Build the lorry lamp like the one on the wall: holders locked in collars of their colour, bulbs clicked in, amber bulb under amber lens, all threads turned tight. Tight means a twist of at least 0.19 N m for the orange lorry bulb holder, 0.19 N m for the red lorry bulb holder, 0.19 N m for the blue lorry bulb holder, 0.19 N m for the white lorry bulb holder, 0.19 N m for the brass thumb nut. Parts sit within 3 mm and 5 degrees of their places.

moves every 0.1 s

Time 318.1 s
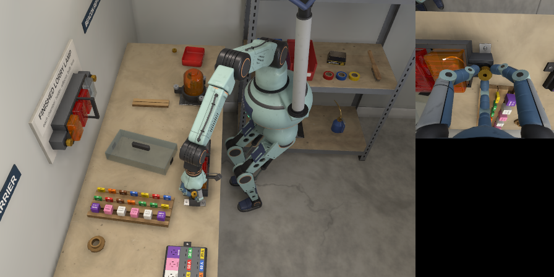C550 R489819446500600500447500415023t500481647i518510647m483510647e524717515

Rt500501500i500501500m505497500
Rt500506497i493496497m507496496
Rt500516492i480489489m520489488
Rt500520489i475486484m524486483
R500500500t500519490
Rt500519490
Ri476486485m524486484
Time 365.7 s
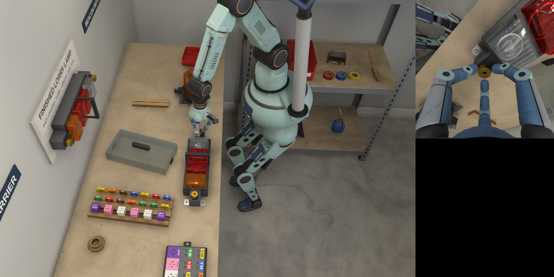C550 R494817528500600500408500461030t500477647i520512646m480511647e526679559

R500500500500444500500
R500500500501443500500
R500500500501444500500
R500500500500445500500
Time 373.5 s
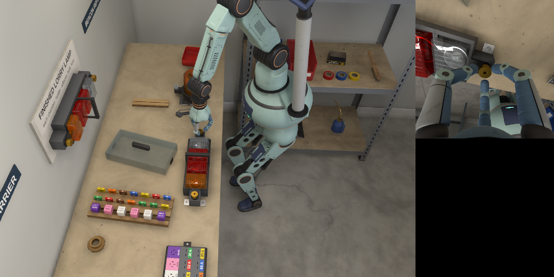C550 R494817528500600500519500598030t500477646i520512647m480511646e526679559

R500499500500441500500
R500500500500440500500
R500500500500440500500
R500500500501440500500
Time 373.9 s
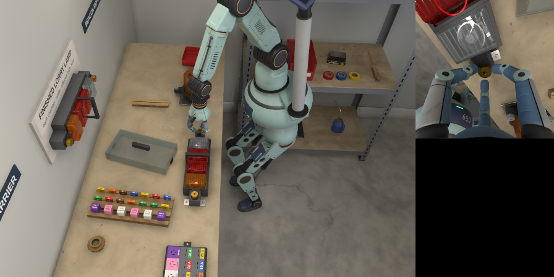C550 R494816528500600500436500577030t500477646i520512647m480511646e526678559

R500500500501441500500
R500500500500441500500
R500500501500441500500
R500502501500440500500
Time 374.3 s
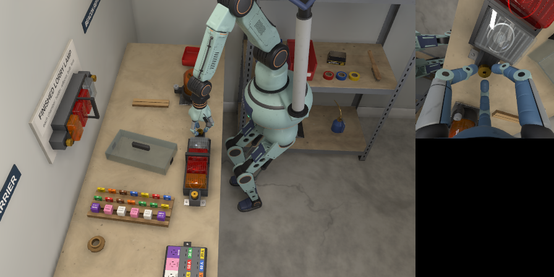C550 R494816528500600500401500510030t500477646i520512647m480511646e526678559

R500503500500441500500
R500503499501441500500
R500503500501444500500
R500502500500465500500
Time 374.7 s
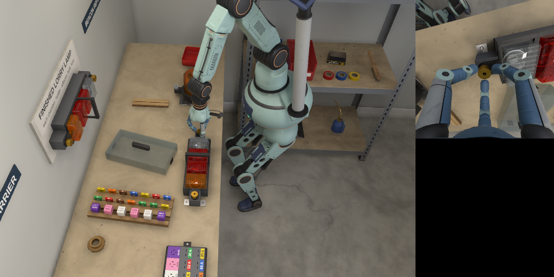C550 R494818529500600500436500423030t500477646i520512647m480511646e525679558

R500500500500487500500
hold
hold
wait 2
R500501500
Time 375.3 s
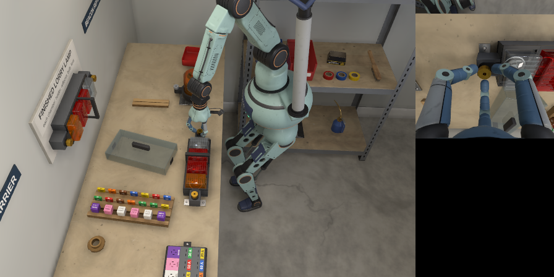C550 R494818529500600500445500416030t500477646i520512647m480511646e525679558

hold
hold
hold
Rt500504501i495497500m504498500
hold
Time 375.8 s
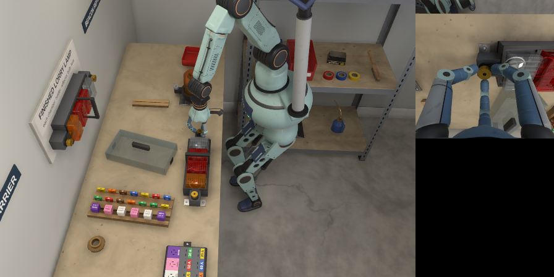C550 R494818529500600500445500416026t500479647i518510647m482511647e525679558

Rt500505500i495497500m504498500
Ri495497500m502499500
Rt500506497i493496496m507496496
Rt500511495i486492492m514492493
Rt500511495m514492493
R499500500i487492492
Rt500511495i486492492
Rm513492493
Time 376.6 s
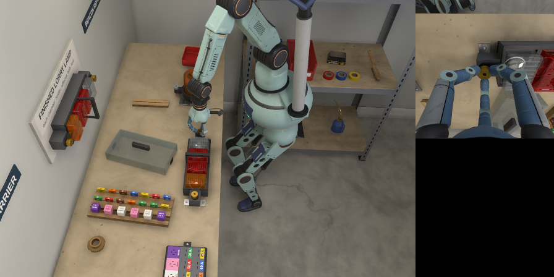C550 R494818529500600500445500416020t500482646i515509646m484509646e525679558

R500500500500514500500t500512494i485491491m514492492
R500500500499537500500m515492492
R500500500499553500500t500513494i483491490m515491491
R500499500500558500500t500514493i482491489m516490490
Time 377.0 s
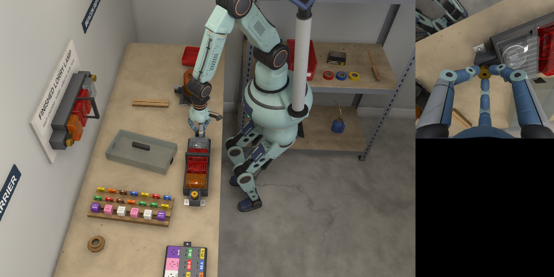C550 R494818529500600499414500450020t500482646i515508646m485510646e525679558

R500499500500560500500t500515493i481491489m517489490
R500500500500559500500
R500499500499560500500
R500499500499559500500
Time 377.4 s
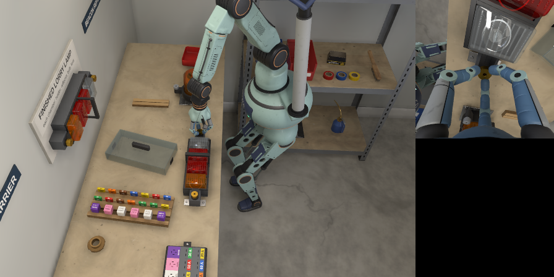C550 R494818529500600500407500536019t500482646i515508646m485510646e525679558

R500500500500559500500
R500499500500559500500
R500499500500560500500
R500499500499559500500t500514493i480491489m516488490
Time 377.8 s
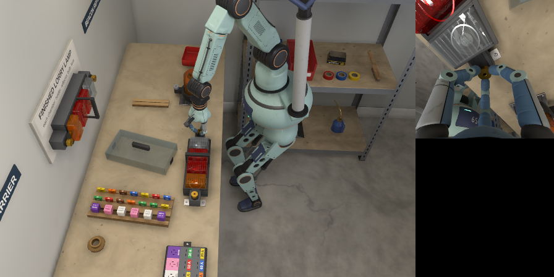C550 R494818529500600500469500595019t500482646i515508646m485510646e525679558

R500499499499560500500
R500499499500559500500
R500499499500546500500
R500499500500523500500i479492488m515486490
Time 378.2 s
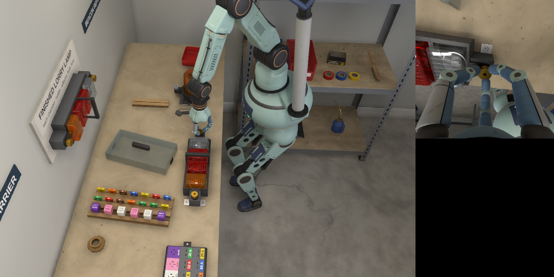C550 R494818529500600500548500588019t500483646i516507647m486511646e525679558

hold
R500500500500501500500i478494488m514484490
hold
hold
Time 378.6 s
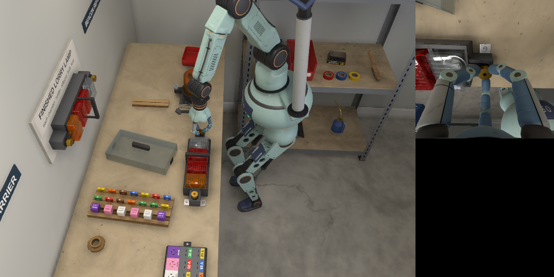C550 R494818529500600500552500585019t500482646i516507647m486511646e525679558

Rt500507497i488497495m507492496
R500499500t500501500i500499500m501500500
Rt500498500i502501500m498501500
Rt500496500i503502500m497502500
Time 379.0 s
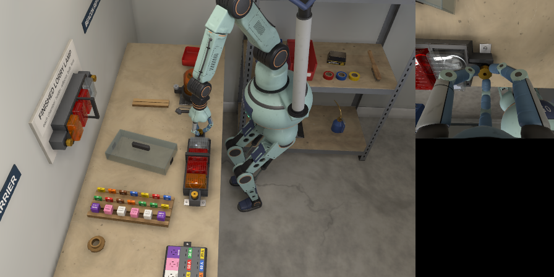C550 R494818529500600500552500585024t500480646i519508647m485513646e525679558

hold
Rt500499500
Rt500499500i501502500m498499500
hold
R500499500t500499500m498499500
Ri500501499m498499500
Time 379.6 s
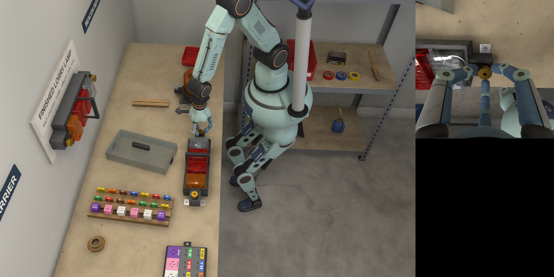C550 R494818529500600500553500585029t500478646i520510647m482512646e525679558

R500498500500488500500
R500498499500465500500i500501500
R500499499500450500500
R500500500500445500500
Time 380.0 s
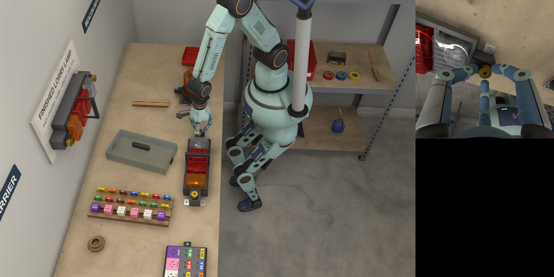C550 R494817528500600500512500599030t500477646i520511647m480512646e525679558

R500501500500444501500
R500502500500444501500
R500502500501445500500
R500503501501444500500
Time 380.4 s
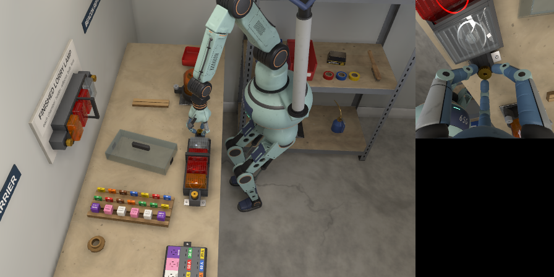C550 R494818528500600500434500575030t500477646i520512647m480512646e525679558

R500503500500445500500
R500503500500444500500
R500503500501457500500
R500502500501479500500
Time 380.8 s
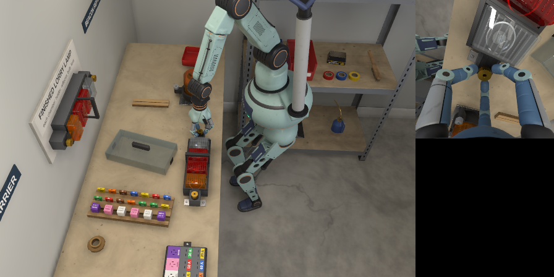C550 R494819529500600500400500509029t500477646i519512646m480512646e524680558

hold
hold
R500500499500500500500t500505500i498496500m504498500
hold
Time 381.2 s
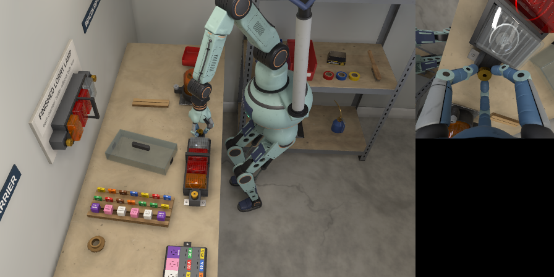C550 R494819529500600500400500503027t500478646i517512646m481511646e524680557

Rt500505500i497497500
Rt500499500i501500500m501499500
Rt500510496i488493494m512493494
Rt500520490i477486485m523486485
Rt500524487i473484481m527484481
Rt500520489i476486484m524486484
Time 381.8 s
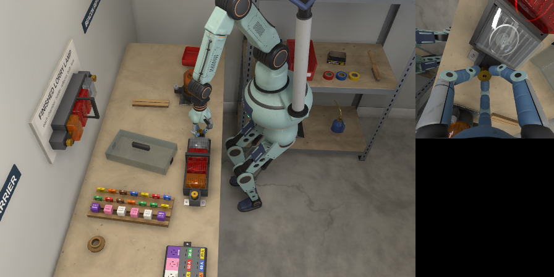C550 R494819528500600500400500503019t500482646i515508646m485510646e524680557

R500500500500502500500t500521488i475486483m524485483
R500499500500512500500t500523486i472485480m527483480
R500499500500522500500t500525485i470483477m529481477
R500500500499527500500
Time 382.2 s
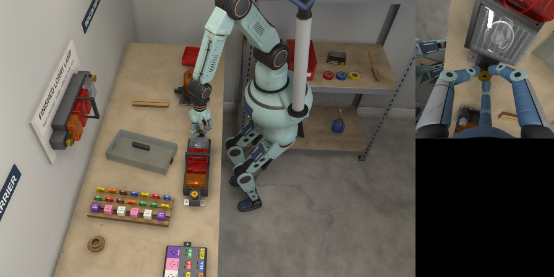C550 R494819528500600500402500520019t500483646i515507645m486512645e524680557

R500499501499528500500t500520489i474489483m522481483
R500499501500529500500i473492484m521479484
R500499500500526500500t500522487i469492480m522476481
R500499500500517500500t500525485i466491477m523473478
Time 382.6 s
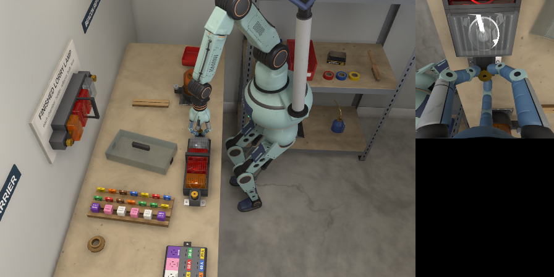C550 R494819529500600500420500560019t500483645i516504645m488514645e524680557

Rm523472478
Ri465492477
Rm523472478
hold
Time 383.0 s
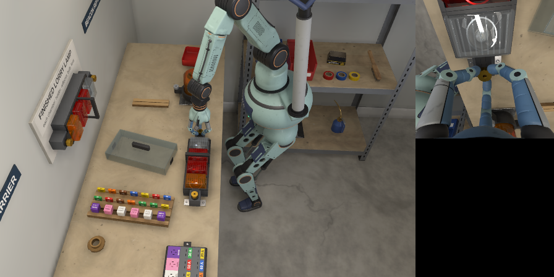C550 R494819528500600500421500561019t500483645i516505645m487513645e524680557

Ri465493476m523472477
hold
Rt501525485i464494476m523471477
hold
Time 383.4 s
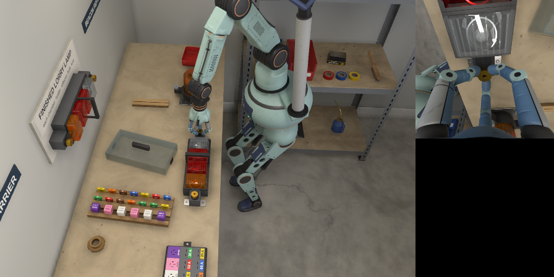C550 R494819528500600500421500561018t500483646i515507645m486511645e524680557

hold
R500499500500514500500
R501499501500527500500
R501499501500532500500t501525485i468488477m526475477
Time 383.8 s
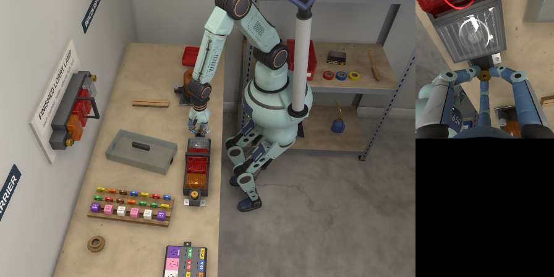C550 R494819528500600500434500575018t500483646i513510645m484509645e524680557

R501499500500531500500
R501499500500520500500
R501499500500508500500
hold
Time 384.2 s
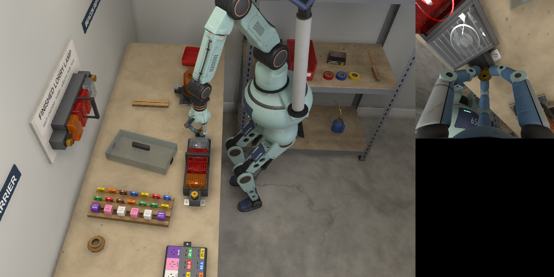C550 R494819529500600500458500591019t500483645i514509645m484509645e524680557

hold
R500499500500508500500
R500499500500514500500
R500499500499510500500
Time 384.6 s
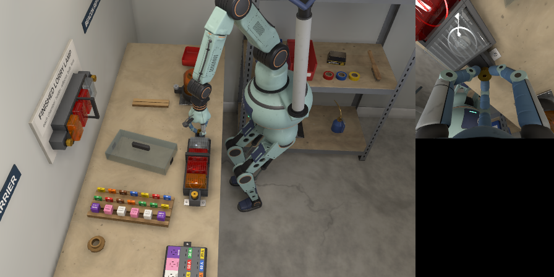C550 R494819528500600500468500595019t500483646i514508645m485510646e524680557

hold
R501499500500502500500
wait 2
Rt501519490i474489483m523481483
Rt500507497i490498496m507492496
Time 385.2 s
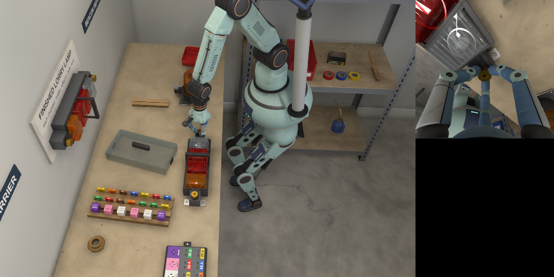C550 R494819529500600500469500595019t500483646i515507645m485511646e524680557

Rt500499500i500501500m499500500
Rt500497500i502502500m497501500
Rt500495500i503503500m495501500
Rt500482500i515510500m484507500
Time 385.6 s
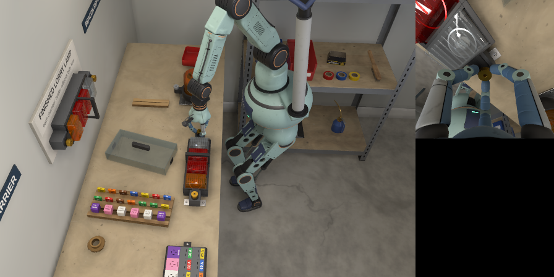C550 R494819528500600500470500595028t500477646i519510646m481513646e524680558

Rt500472500i527517499m475513500
Rt500466500i532519500m469517500
Rt500451499i532519500m467518500
Rt500437494i530518500m469517500
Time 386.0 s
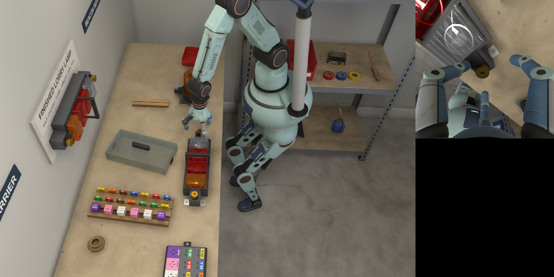C550 R494819531500600499470501595096t500460647i556532647m444532648e524680558

Rt500440492
Rt500443488i510506499
Rt500446484
Rt500445482
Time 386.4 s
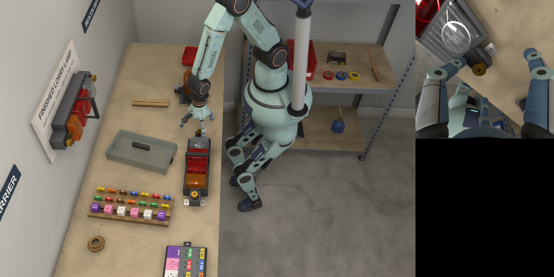C550 R493818532501600498471502596124t500454651i571541646m429541647e524679560

Rt500442480
Rt500440480
R501504486
Rt500436480
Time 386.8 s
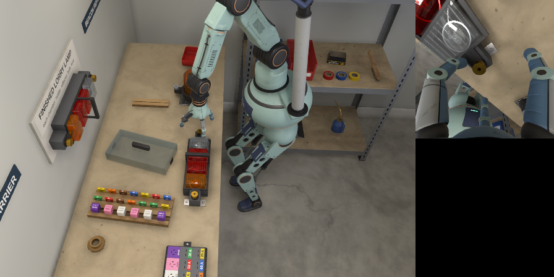C550 R493818532501600497470503595123t500455649i571541646m429541647e525679560

R501505485t500436480
Rt500435479
Rt500435478
Rt500434477
hold
Rt500433476
Rt500433475
Rt500432475
Rt500432474
Rt500432473
hold
hold
hold
Rt500434472
hold
Rt500434473
Rt500433473
hold
hold
hold
Rt500433472
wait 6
Rt500434472
hold
hold
hold
Rt500432473
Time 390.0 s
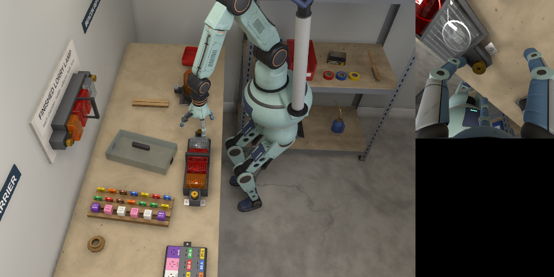C550 R494817533501600497470503595125t500452652i571541646m429541647e525679560

hold
R501505484
R501502484
R501492484
R502479484
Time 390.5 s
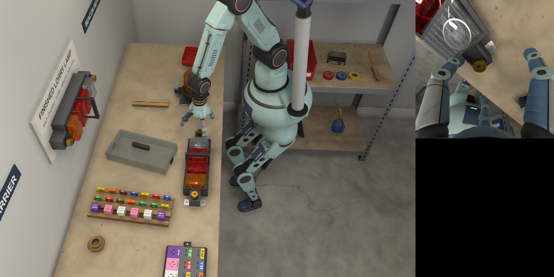C550 R494816533501600500470501595127t500449653i571541646m429541647e526678560

R503463486
R505452492
R517457509t500491495
R524464521t500523515
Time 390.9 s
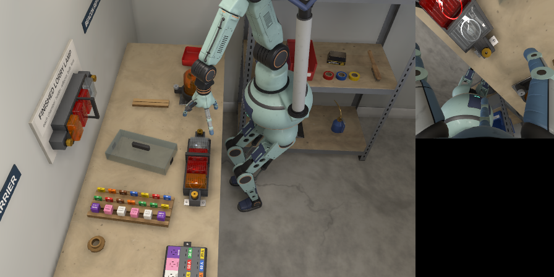C550 R499797532500600500470500595142t500395634i571541646m429541647e539670569

R523473521t500527516
R518483515t500517509
R510492507
Rt500503501
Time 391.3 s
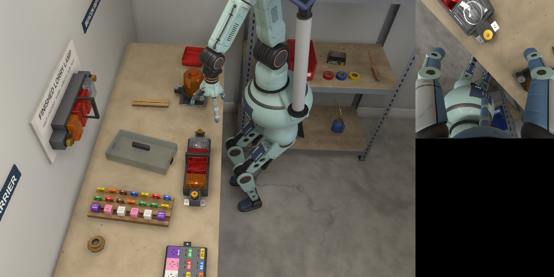C550 R506791538500600499470500595142t500417647i571541646m429541647e550665578

hold
hold
hold
hold
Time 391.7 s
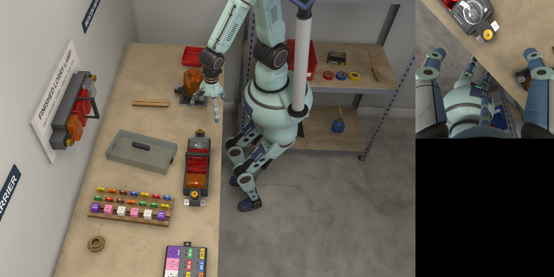C550 R505791538500600500470500595142t500418646i571541646m429541647e550665578

hold
hold
hold
hold
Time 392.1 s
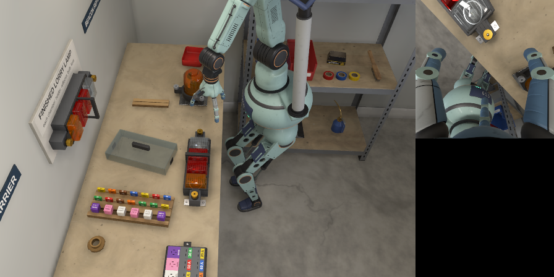C550 R505791538500600500470500595142t500418646i571541646m429541647e550665578

done
